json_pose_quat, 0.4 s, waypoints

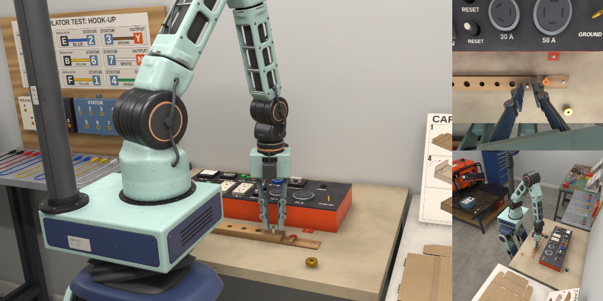R 323 -125 49, 0 0 -100, 26 -97 0, 22. Base. Camera -700 -516 560, 86 43 -28, 43 -90 -6
{"arm": {"position": [0.323, -0.125, 0.049], "rotation": [0.001, -0.991, -0.132, -0.002], "gripper": 0.022}, "base": [0.000, 0.000, 0.000]}

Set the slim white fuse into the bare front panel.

{"arm": {"position": [0.323, -0.124, 0.048], "gripper": 0.006}}
